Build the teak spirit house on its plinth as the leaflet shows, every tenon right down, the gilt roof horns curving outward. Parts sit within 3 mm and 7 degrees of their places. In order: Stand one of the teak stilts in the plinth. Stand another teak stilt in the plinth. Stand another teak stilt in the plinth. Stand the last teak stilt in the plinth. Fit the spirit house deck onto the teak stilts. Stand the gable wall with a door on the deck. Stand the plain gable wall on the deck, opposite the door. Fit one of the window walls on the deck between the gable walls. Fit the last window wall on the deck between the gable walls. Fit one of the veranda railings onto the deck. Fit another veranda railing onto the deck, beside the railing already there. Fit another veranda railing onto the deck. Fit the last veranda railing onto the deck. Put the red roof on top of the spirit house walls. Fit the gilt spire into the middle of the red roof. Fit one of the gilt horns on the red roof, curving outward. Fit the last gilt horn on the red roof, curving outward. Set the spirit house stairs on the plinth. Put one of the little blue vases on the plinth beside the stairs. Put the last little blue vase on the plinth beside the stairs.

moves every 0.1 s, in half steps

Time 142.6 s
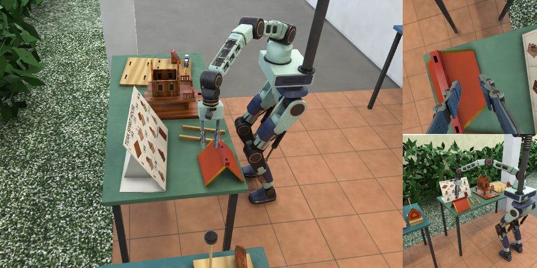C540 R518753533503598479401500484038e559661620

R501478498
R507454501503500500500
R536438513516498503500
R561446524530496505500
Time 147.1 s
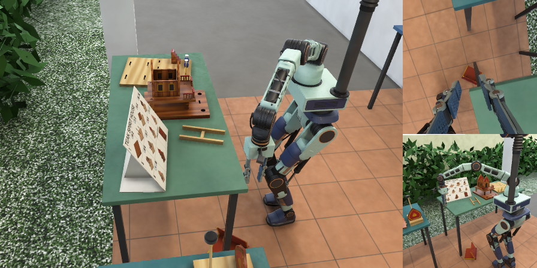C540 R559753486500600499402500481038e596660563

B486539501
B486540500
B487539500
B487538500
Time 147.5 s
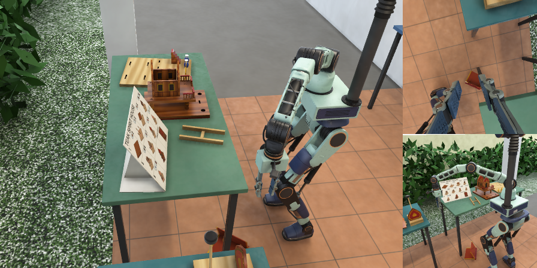C540 R569753467500600499402500480038e605660546

B487538500
B486538500
B487538500
B487536500
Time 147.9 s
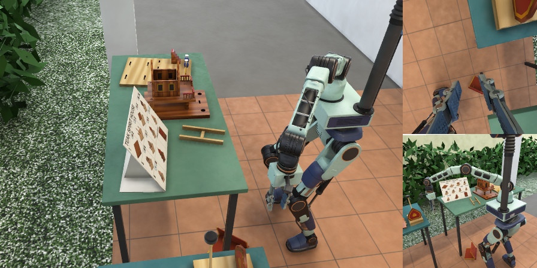C540 R578753452500600499402500480038e614660531

R498500499 B488534500
B488533500
B489532500
B489531500
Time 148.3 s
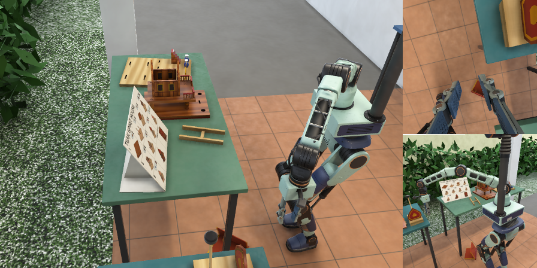C540 R584753440500600499402500481038e621660517

B490530500
B491527500
B491525500
B492523500
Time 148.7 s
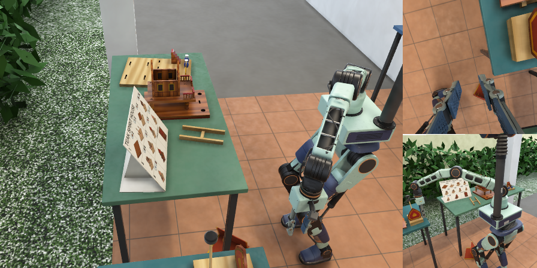C540 R591753427500600499402500481038e627660505

B493520500
B494518500
B494516500
B495514500
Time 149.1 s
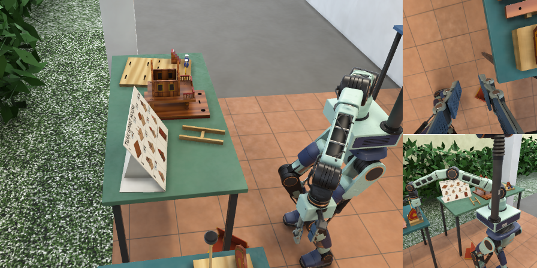C540 R595753420500600499402500480038e631660498

B496511500
B497508500
B498505500
B499503500
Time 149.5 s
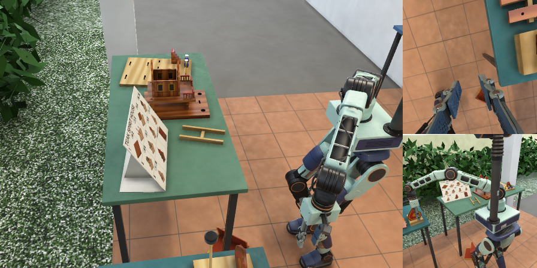C540 R597753417500600499402500481038e633660494

hold
hold
R505522507498504496507
R508548515496510489500
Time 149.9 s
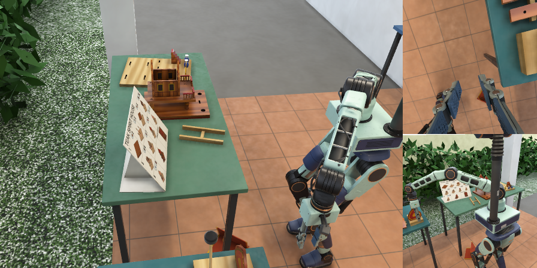C540 R597756418502600498402502483040e633660494

R513576525493516483500
R515594532490522481500
R517606539489528479500
R515608540487532481500
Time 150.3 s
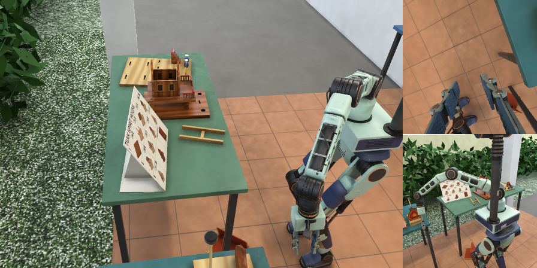C540 R600774424514599491401514497045e625662498

R514612544488536484500
R509610545489538488500
R505610549490540494500
R501608554490540496500
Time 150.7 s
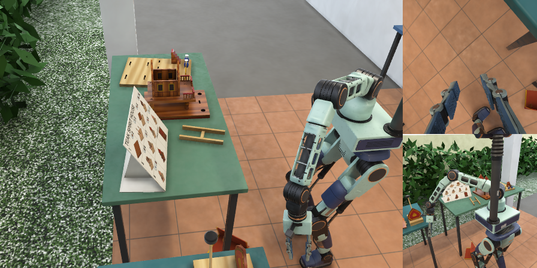C540 R602802435518596476407524527045e616668503

R498600557492540501500
R493602563495542506500
R489596567498542511500
R488592574501540514500
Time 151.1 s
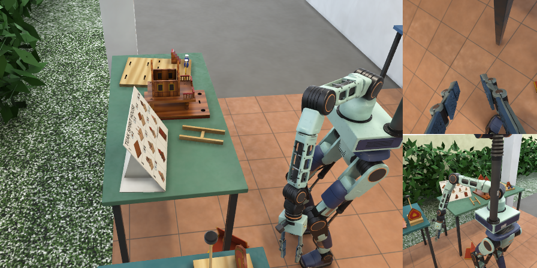C540 R600824449505595469419521554045e609677507

R484586582504538517500
R481582588506538521500
R482574593509538524500
R482568599513538525500e525548469
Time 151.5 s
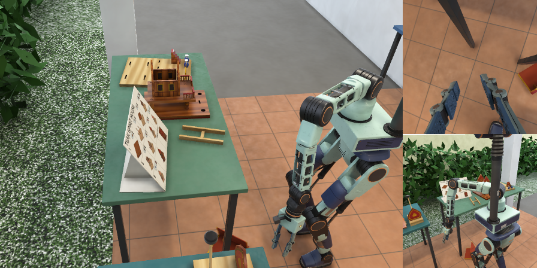C540 R597840466485595474433509574045e609688505

R480558605516536527500
R479550609520534528500
R479542615523534528500
R479532615526534528500
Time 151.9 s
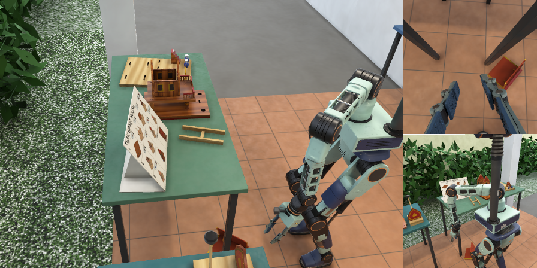C540 R592853494459591498459484590045e618699497

R478520616530534526500e569550455
R476512618531534525500
R475504616530536524500
R470496615530540524500
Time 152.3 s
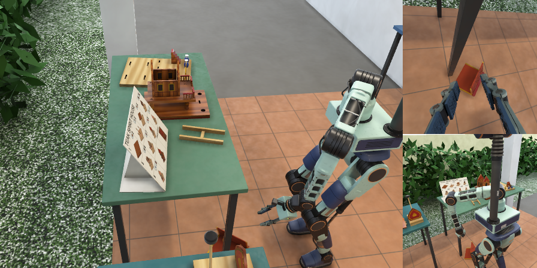C540 R587855521447579530489458590045e629711490

R463486606524548524500
R456478589516552522500
R447474557503552521500
R443474525493550520500
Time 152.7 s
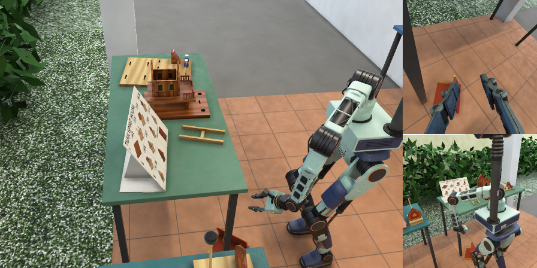C540 R578851537451568554526452584045e622715496

R449476500487540518500
R462484488487524512500
R479492487492510506500
R492498493497504503500
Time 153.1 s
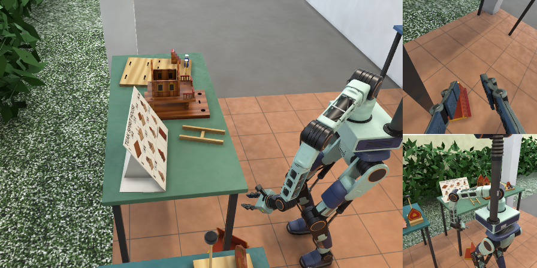C540 R570847536457568559548462579045e615712502

R498500499
hold
hold
R500504500
R500512500e501510498
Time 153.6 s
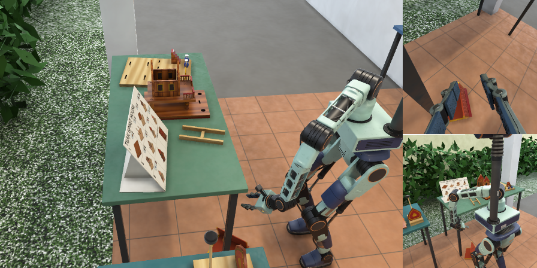C540 R569847536456568559548462579045e615713502

R500520500
R502526501e500526500
R500532500e500532500
R500540500e500538500
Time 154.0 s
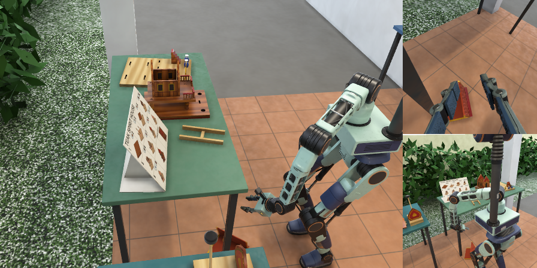C540 R570853536457568559548462579045e615719502

R498544499e500544500
R500552500e502552501
R500546500e500546500
R500544500e500544500
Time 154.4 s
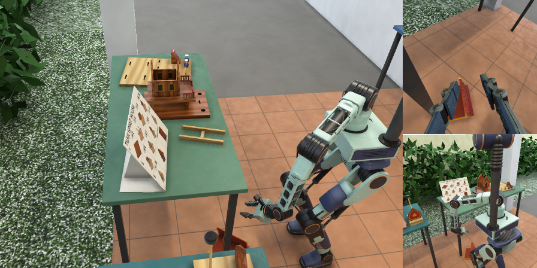C540 R570863536457568559548462579045e615730502

R500542500e500542500
R500542500e500542500
R498540499e500540500
R500538500e500538500
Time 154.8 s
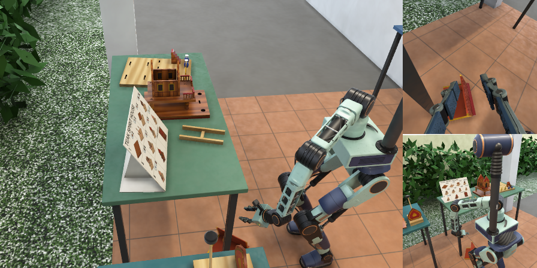C540 R569873536456568559548462579045e615739502

R500538500e500536500
R500538500e500536500
R500538500e500536500
R500536500e500536500
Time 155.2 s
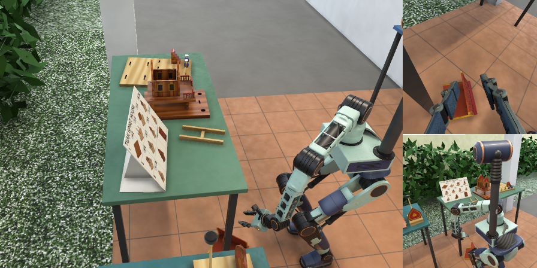C540 R570880536456568559548462579045e615747502

R500538500e500536500
R500538500e500536500
R500538500e500538500
R500536500e500536500
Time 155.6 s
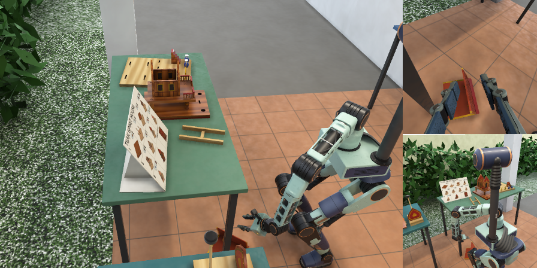C540 R570890536456568559548462579045e615756502

R500538500e500536500
R500538500e501536498
R500540500e500540500
R500538500e500538500
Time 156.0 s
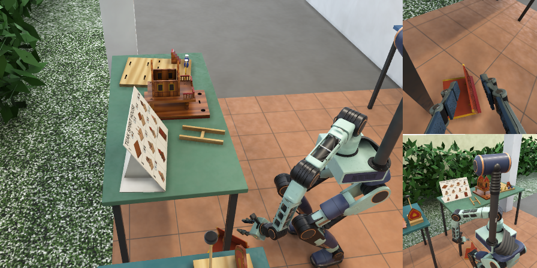C540 R569898536456568559548462579045e615764502

R500536500e500536500
R500534500e500534500
R500536500e500534500
R500538500e500536500
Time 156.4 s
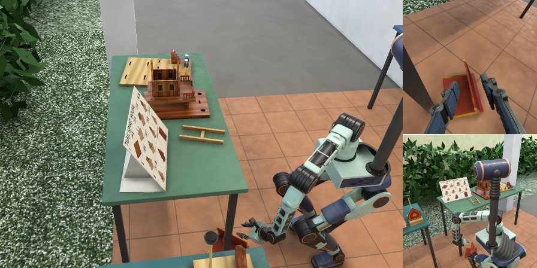C540 R570906536456568559548462579045e615772502

R500536500e500536500
R500536500e500534500
R500538500e500536500
R500536500e500536500
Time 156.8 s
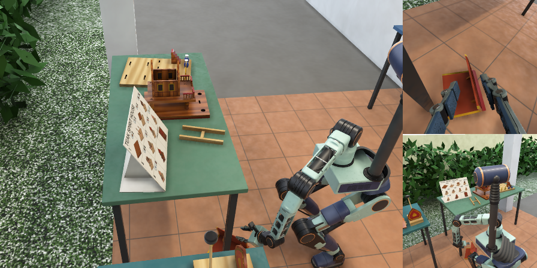C540 R570914536456568559548462579045e615780502

R500534500e500534500
R500534500e500534500
R500534500e500534500
R500532500e501532498
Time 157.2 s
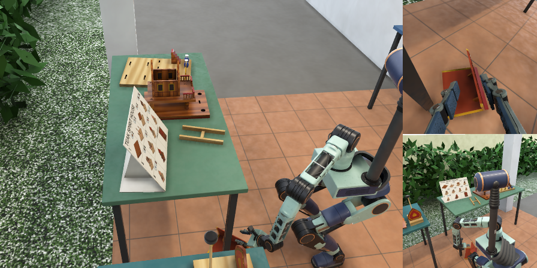C540 R570922536456568559548462579045e615788502

R500526500e500526497
R500520500e498518496
R498512499
hold
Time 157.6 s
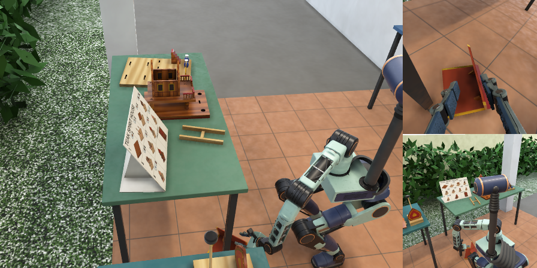C540 R569926536456568559548462579045e615792501

hold
hold
hold
R499510513500500500489
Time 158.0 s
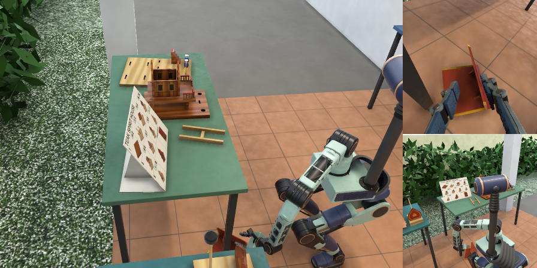C540 R569927536456568559548462579045e615792502

R499522526498498499500
R497534540
R492540546
R486542543497500500500
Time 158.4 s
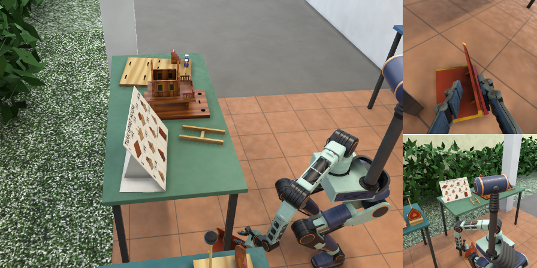C540 R568934545456569558547463580034e614798504

R483540538
R481536531
R481534528
R483528522
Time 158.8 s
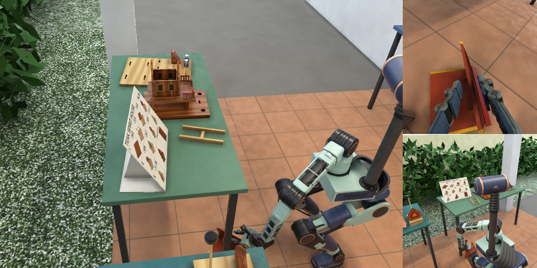C540 R564941551456569557547463580034e612807510

R484526521
R485522517
R490518515
R492510509
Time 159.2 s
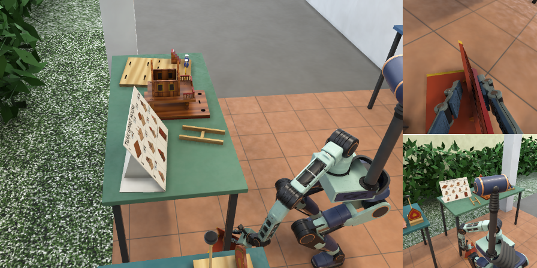C540 R561946555456569557547463580034e611812515

hold
hold
hold
R500500500500500500466
hold
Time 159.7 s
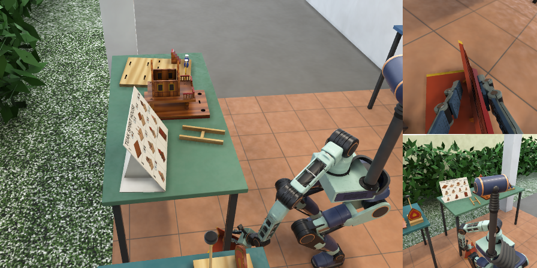C540 R561947555456569557547464580032e611812515

hold
hold
hold
hold
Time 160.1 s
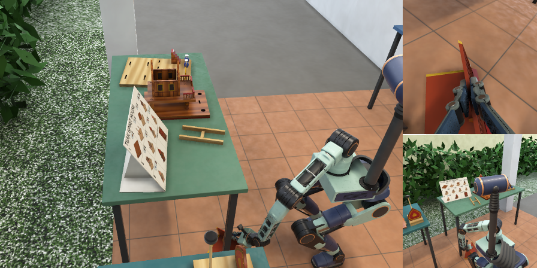C540 R561947556456569557547463580005e611812515

hold
hold
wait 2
R501496498
R501486498
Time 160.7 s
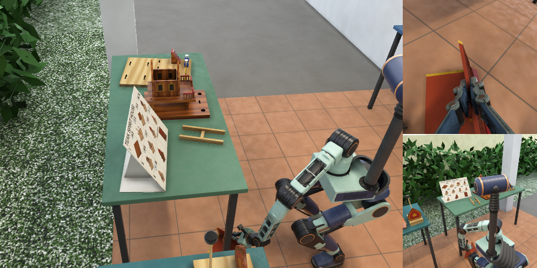C540 R561947555456570557547464580004e611812515

R502472501
R504460501e500460476
R513450503e505454467
R526448504e512450462
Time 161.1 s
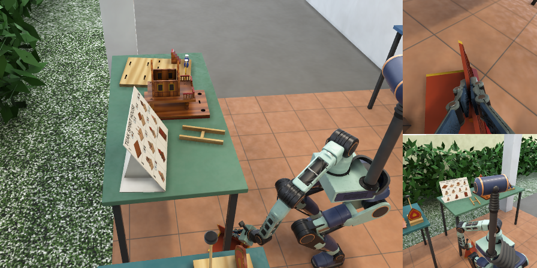C540 R563939556456570557547464581004e611804510

R536450508
R540456506
R537462506
R529470507
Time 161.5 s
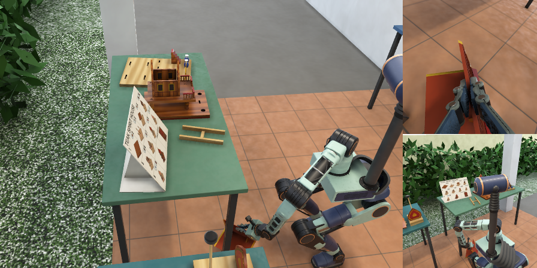C540 R570930557456570556547464581004e615795502

R519480506
hold
R503498500
hold
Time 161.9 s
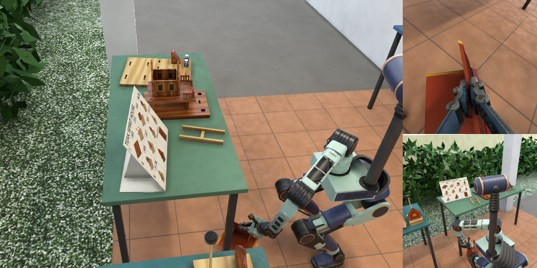C540 R573927557456570557547464580004e616792501

hold
R500498500
R500492500
R500484500e500484500
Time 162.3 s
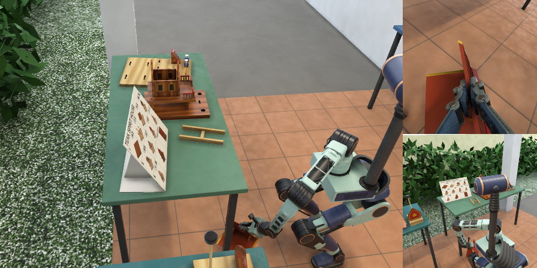C540 R573926557456570557547464580004e616792500

R500476500e499476502
R500470500e499470502
R500464500e500464500
R498456499e501456498
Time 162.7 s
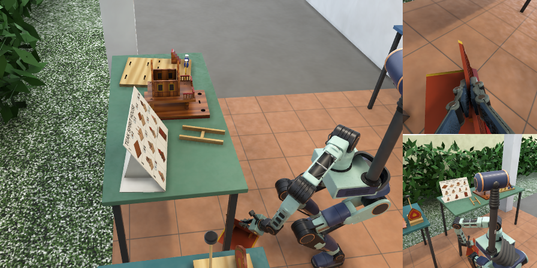C540 R573918557456570557547464580004e616785501

R500448500e500450497
R500454500e500456497
R500460500e501462498
R500460500e500462500
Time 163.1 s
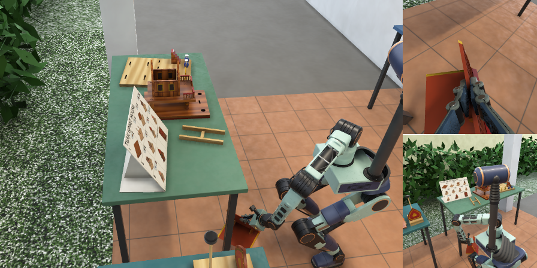C540 R573909557456570557547464580004e616776500

R501460498e500460500
R501462498e500462500
R500464500e500464500
R500466500e499466502
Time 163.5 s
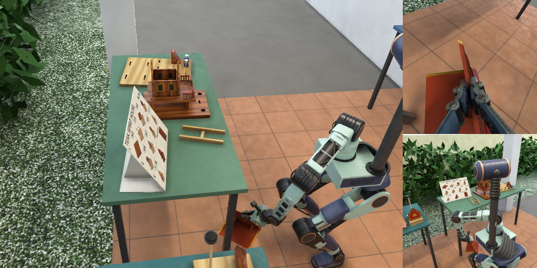C540 R573900557456570557547464580004e616767500

R500466500e499466502
R500464500e500464500
R500462500e501462498
R500460500e501462498
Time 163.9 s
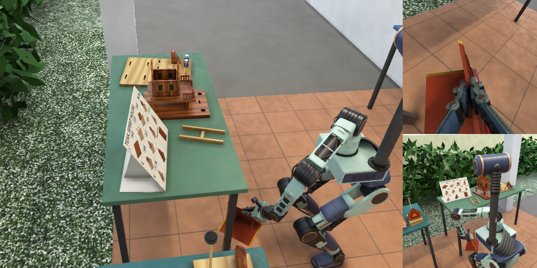C540 R573892557456570557547464580004e616759500

R500460500e500462500
R500462500e500462500
R500462500e500462500
R500462500e500462500
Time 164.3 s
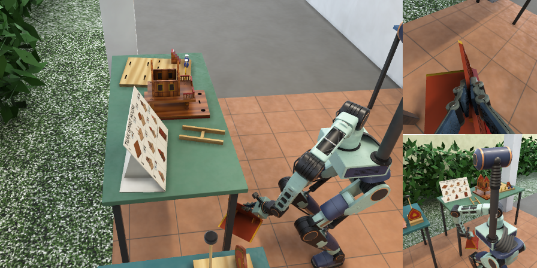C540 R573885557456570557547464580004e616751500

R500462500e500462500
R500462500e500462500
R500462500e500462500
R500462500e500462500
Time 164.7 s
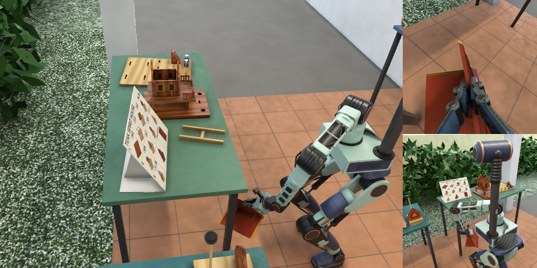C540 R573877557456570557547464580004e616743500

R500462500e500462500
R500460500e500462500
R500458500e500458500
R500458500e500458500
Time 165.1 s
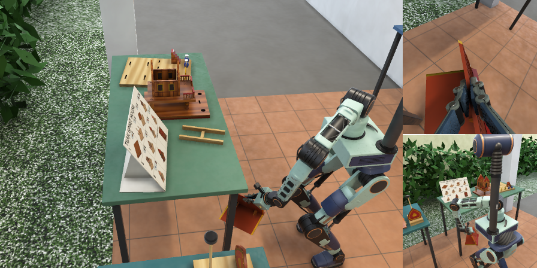C540 R573868557456570557547464580004e616734500

R501460498e500462500
R503462500e500464500
R500460500e501462498
R500462500e500462500
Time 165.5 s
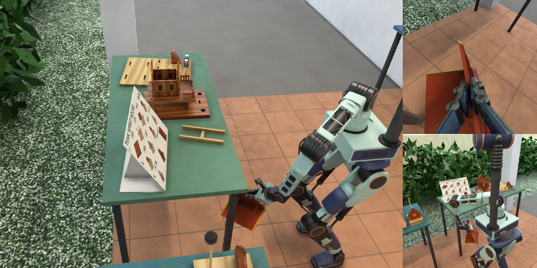C540 R573858557456570557547464580004e616725500

R500462500e500462500
R500462500e500462500
R500462500e500462500
R500466500e500466500
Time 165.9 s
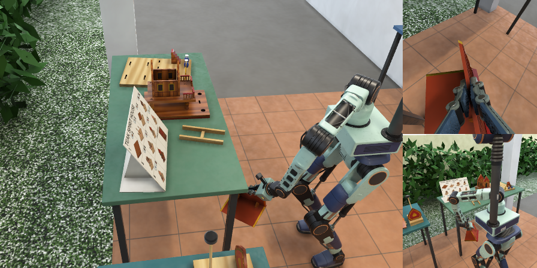C540 R573850557456570557547464580004e616717500

R500472500e502472501
R500478500e500480503
R500486500
hold
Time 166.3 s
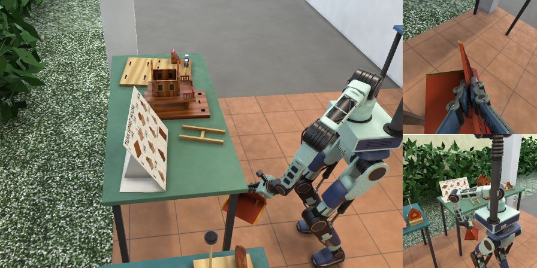C540 R573847557456570557547464580004e616713501

hold
hold
R513498501495504496500
R527500500489510491500
